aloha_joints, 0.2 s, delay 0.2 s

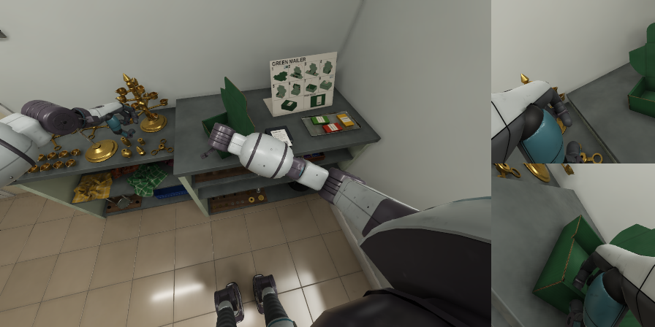R joints 49 25 -54 106 3 -91 38, 672 -73 52, 5 -35 -94, 99 14 0, 0, tips 22 44 133, 29 68 136, 8 56 78. L joints 75 65 -70 99 71 -35 27, 759 314 198, 11 -29 -95, -96 22 -18, 16, tips 24 -33 133, 26 -83 135, 9 -55 93. Torso joints 530. Base. Camera 145 -17 694, 54 -13 -83, -24 -97 0
[1.305, 1.135, -1.217, 1.734, 1.239, -0.620, 0.470, 0.13, 0.024, -0.033, 0.133, 0.026, -0.083, 0.135, 0.009, -0.055, 0.093, 0.861, 0.440, -0.950, 1.852, 0.056, -1.590, 0.659, 0.00, 0.022, 0.044, 0.133, 0.029, 0.068, 0.136, 0.008, 0.056, 0.078, 0.530, 0.000, 0.000, 0.000]

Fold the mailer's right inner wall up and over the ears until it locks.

[1.306, 1.135, -1.216, 1.735, 1.238, -0.621, 0.471, 0.13, 0.024, -0.032, 0.134, 0.026, -0.084, 0.135, 0.009, -0.055, 0.093, 0.869, 0.550, -0.972, 1.914, 0.197, -1.404, 0.484, 0.00, 0.026, 0.058, 0.126, 0.030, 0.053, 0.127, 0.008, 0.056, 0.078, 0.530, 0.000, 0.000, 0.000]
